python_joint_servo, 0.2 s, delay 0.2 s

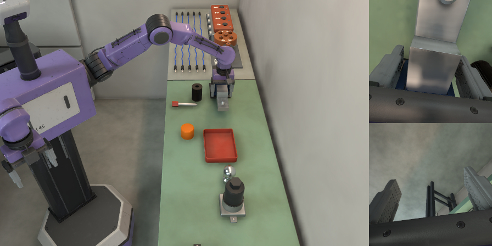R joints 150 48 61 115 -12 -113 94, 386 -175 306, 0 0 -100, 0 100 0, 94. L joints 138 38 -50 74 32 -63 85, 343 704 67, -1 1 -100, -71 -71 0, 76. Torso joints 728. Base. Camera 1095 -284 1044, -52 51 -69, 71 71 -1
right.servo_j([2.624, 0.844, 1.057, 2.013, -0.203, -1.970, 1.649])
right.gripper.move(0.094)
left.servo_j([2.408, 0.657, -0.867, 1.298, 0.556, -1.095, 1.477])
left.gripper.move(0.076)
torso.move(0.728)
base.move(0.000, 0.000, 0.000)

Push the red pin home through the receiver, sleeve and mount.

right.servo_j([2.625, 0.846, 1.056, 2.014, -0.203, -1.971, 1.649])
left.servo_j([2.445, 0.636, -0.887, 1.307, 0.552, -1.125, 1.467])
